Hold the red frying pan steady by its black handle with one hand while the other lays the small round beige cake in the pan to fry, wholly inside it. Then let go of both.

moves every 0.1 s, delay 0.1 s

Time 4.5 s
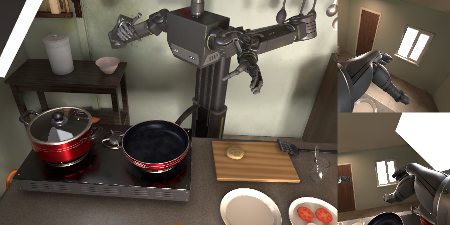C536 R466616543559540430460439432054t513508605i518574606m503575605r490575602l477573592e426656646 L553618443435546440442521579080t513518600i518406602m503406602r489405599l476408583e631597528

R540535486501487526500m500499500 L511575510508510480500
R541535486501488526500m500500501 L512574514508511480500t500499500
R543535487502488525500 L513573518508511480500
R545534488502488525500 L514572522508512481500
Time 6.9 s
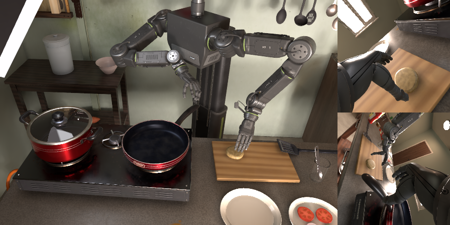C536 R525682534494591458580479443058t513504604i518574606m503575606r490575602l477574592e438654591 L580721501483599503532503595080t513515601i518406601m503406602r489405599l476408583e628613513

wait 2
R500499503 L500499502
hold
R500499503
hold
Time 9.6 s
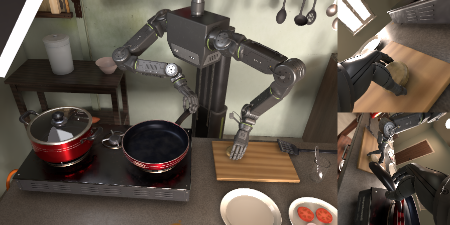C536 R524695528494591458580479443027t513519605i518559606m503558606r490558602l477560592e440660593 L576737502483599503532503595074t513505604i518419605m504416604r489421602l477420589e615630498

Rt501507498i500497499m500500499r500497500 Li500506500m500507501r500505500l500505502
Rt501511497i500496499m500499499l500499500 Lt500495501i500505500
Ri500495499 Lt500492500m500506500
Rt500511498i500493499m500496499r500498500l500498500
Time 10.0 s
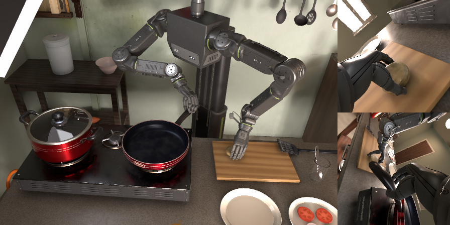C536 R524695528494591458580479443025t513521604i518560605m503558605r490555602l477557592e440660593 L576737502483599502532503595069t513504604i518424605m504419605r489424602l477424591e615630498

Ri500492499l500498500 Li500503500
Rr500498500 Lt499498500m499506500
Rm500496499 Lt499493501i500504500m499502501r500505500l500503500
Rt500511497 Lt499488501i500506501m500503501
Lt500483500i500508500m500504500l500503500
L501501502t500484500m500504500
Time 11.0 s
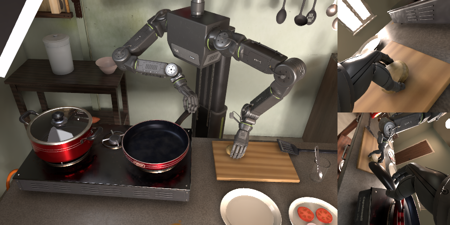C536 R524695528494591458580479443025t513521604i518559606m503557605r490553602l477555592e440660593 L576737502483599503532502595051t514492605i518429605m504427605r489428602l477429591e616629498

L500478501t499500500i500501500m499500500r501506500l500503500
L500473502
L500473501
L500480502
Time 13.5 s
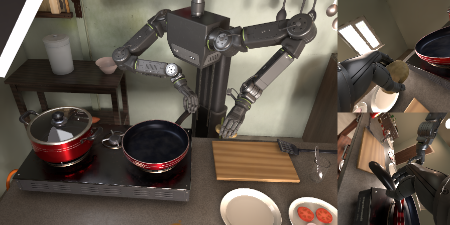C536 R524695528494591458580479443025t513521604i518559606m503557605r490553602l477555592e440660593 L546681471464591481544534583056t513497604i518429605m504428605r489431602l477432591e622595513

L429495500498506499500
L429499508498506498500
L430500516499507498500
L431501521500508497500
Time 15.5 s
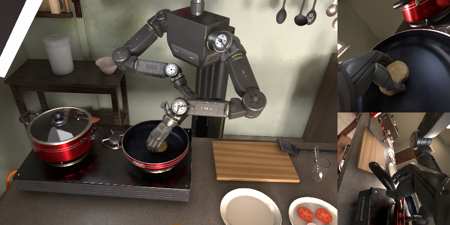C536 R524695528494591458580479443025t513521605i517559605m503557605r490553602l477555592e441660593 L484706480485598510569503572056t514497604i518429605m504428605r489431602l477432591e583661490

hold
L500499501t499495500m500499500
Lt499501500i500496500m500494500r500496501l499495500
Lt499510499i500486499m500485499r500484500l500488497
L500499502t499516497i500481497m500481498r500480499l500482495
Lt500514497i500483497m500485498r500482497l500484493
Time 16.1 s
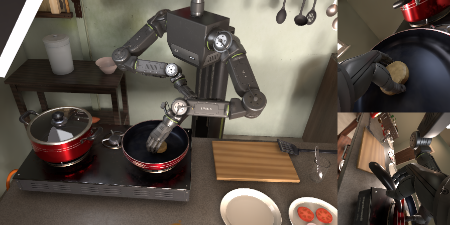C536 R524695528494591458580479443025t513521605i517559605m503557605r490553602l477555592e441660593 L485707479485598510569503572071t513503604i518420605m504419605r489421603l477424590e583661490

Li500491498r500487497l500489494
Lt500503499r500494498l500496497
Ll500496497
hold
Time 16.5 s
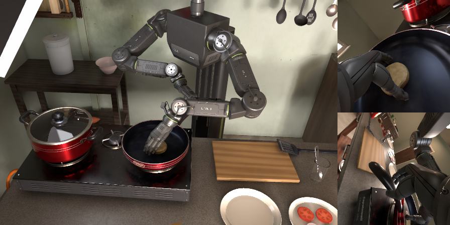C536 R524695528494591458580479443025t513521605i517559605m503557605r490553602l477555592e441660593 L485707480485598510569503572080t513514601i518407603m504407603r489406600l477412586e583661490

Ll499497498
Ll499499499
Ll499499499
hold
Ll499496498
hold
Rt499506498i500496499m500498499 L500496501
Rt501500500i500499500m500499500 L500490501
Rt500499500i500501500m500501500r500501500l500501500 L500481501
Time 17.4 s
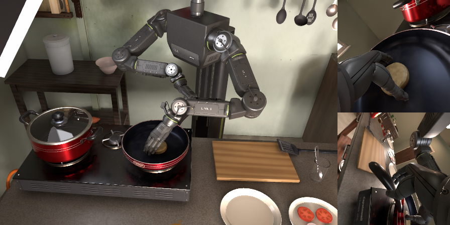C536 R524695528494591458580479443025t512520605i517559605m503557605r490553602l477555592e441660593 L485706479486598510569503572080t513514601i518407603m504407603r489406600l476410584e583661490

Rt500499500i500502500m500502500r500502500l500502500 L500473502
Rt500498500i500503500m500503500r500503500l500503500 L502465502499500501500
Rt500497500i500503500m500503500r500504500l500504500 L503458501498499504500
R500496503t500492500i500508500m500508500r500510500l500513500 L508453497496499507500
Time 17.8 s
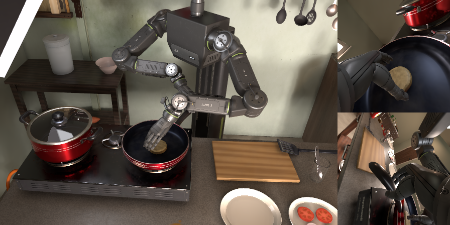C536 R524695528494591458580479443030t513518605i517561606m503560605r490555602l477557592e441660593 L485697479485598510569504572080t513514601i518407603m504407603r489406600l476410584e584657488

R501491506t500488500i500512500m500513500r500514500l499517500 L515448492494498510500
R502483509t500484500i500516500m500517500r500520500l500518498 L524449485493498512500
R502476513t500486500i500513500m500514500l500513497 L533455478493497513500
R500468517r500512500 L539464474493498513500
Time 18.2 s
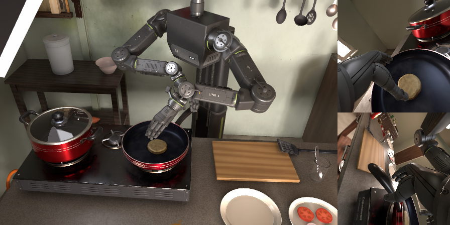C536 R524692530494591458580479443058t513504605i517576606m503575605r490572603l476576591e440658592 L490680475473596503566516573080t513514601i518407603m504407603r489406600l476410584e595646488

R497462520e490482500 L541472472494498512500
R492459522 L538478475495499510500
R485459523 L531484479496499507500
R481464521e478462509 L522489486
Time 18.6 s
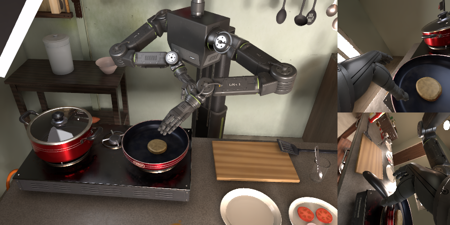C536 R523680536494591458580479443070t513498605i517581606m503580605r489581603l476581589e435651593 L503671465460592495561530573080t513514601i518407603m504407603r489406600l476410584e609624492

R481471518e479461510 L512494493
R485480512
R492489507 L502499500
hold
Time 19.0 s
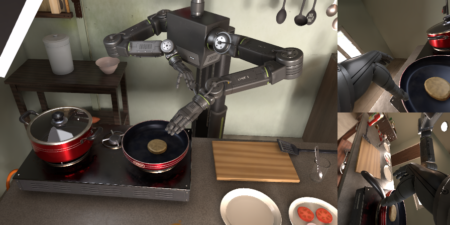C536 R517670541494591458580479444070t513498605i517581606m503580605r489581603l476581589e430641596 L506669462459591494560532573080t513514601i518407603m504407603r489406600l476410584e611618494

hold
R500500502
hold
hold
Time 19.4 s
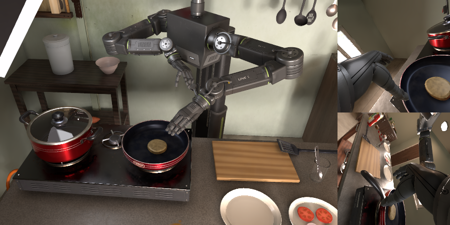C536 R517670541494591458580479443070t513498605i517581606m503580605r489581603l476581589e429640596 L507669462459591494560532573080t513514601i518407603m504407603r489406600l476410584e611618494

hold
hold
hold
hold
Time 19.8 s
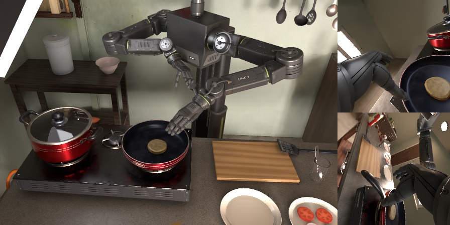C536 R516670541494591458580479443070t513498605i517581606m503580605r489581603l476581589e429640596 L507669462459591494560532573080t513514601i518407603m504407603r489406600l476410584e611618494

hold
hold
hold
hold
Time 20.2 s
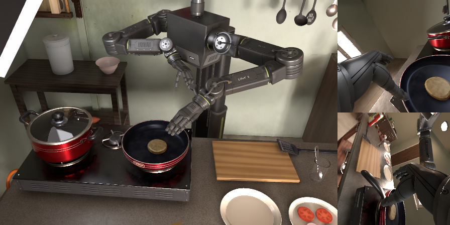C536 R517670541494591458580479443070t513498605i517581606m503580605r489581603l476581589e429640596 L507669462459591494560532573080t513514601i518407603m504407603r489406600l476410584e611618494

done
